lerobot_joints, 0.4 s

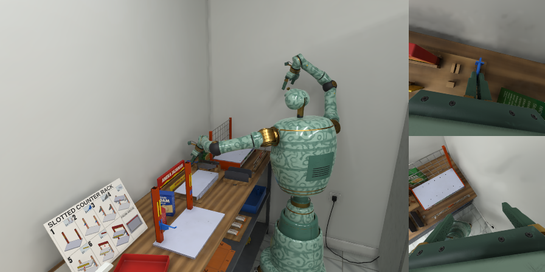R joints 155 25 -85 77 -126 145 -27, 416 -141 599, 49 0 -87, 39 -90 21, 110. L joints 62 67 -61 78 75 -79 -97, 552 582 56, 35 35 -87, 72 -70 1, 4. Torso joints 322. Base. Camera -1321 1096 900, 90 -30 -31, -32 -95 -3
{"right_j1.pos": 154.7, "right_j2.pos": 25.3, "right_j3.pos": -85.0, "right_j4.pos": 77.0, "right_j5.pos": -125.7, "right_j6.pos": 145.1, "right_j7.pos": -26.9, "right_grip.pos": 100, "left_j1.pos": 62.3, "left_j2.pos": 67.2, "left_j3.pos": -61.2, "left_j4.pos": 77.6, "left_j5.pos": 75.2, "left_j6.pos": -78.6, "left_j7.pos": -97.4, "left_grip.pos": 4, "t1.pos": 321.8, "forward.pos": 0.0, "left.pos": 0.0, "turn_left.pos": 0.0}

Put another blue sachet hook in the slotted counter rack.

{"right_j1.pos": 154.7, "right_j2.pos": 25.3, "right_j3.pos": -85.0, "right_j4.pos": 77.1, "right_j5.pos": -125.6, "right_j6.pos": 145.2, "right_j7.pos": -26.8, "right_grip.pos": 100, "left_j1.pos": 64.5, "left_j2.pos": 77.6, "left_j3.pos": -58.3, "left_j4.pos": 90.3, "left_j5.pos": 83.7, "left_j6.pos": -84.9, "left_j7.pos": -99.3, "left_grip.pos": 0, "t1.pos": 321.9, "forward.pos": 0.2, "left.pos": -0.2, "turn_left.pos": 0.0}
